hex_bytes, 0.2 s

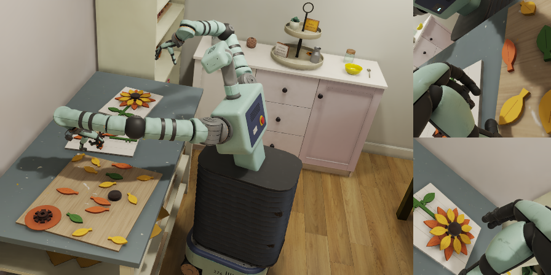R -113 874 1942, 0 100 0, -92 0 39, 81, tips 13 -10 103, 18 89 104, 3 90 105. L -375 1098 1469, 1 100 1, -90 1 -44, 24, tips 13 -14 90, 13 -65 92, 5 -36 62. Base. Camera 1173, 6 56 83, 100 -10 0

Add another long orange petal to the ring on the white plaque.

8397FE7F98007F680000080080080080080080080080080081C82B8128087FA800B1C8008008008008008008008008007DD91A8AE
